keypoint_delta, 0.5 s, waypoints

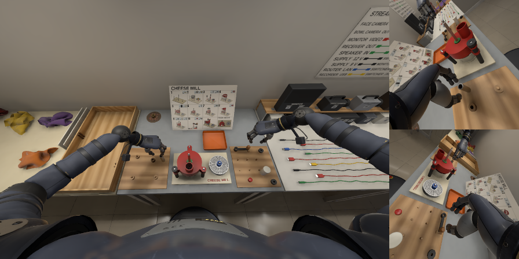R 316 589 352, -1 100 0, -98 -1 19, 36, tips 15 22 124, 24 72 125, 7 72 126, -10 40 66, -22 39 60. L -202 663 319, 0 100 0, -98 0 -18, 29, tips 15 -24 124, 24 -69 125, 7 -69 125, -10 -40 66, -21 -39 60. Base. Head 0 54. Camera 1625, 0 81 58, 100 0 0

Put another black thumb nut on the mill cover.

R595615530500499497502500505t501500500i500500500m500500500l500500500 L500500500496501499505501501t500500500i500500500m500500500r500500501l501500500 B500500500
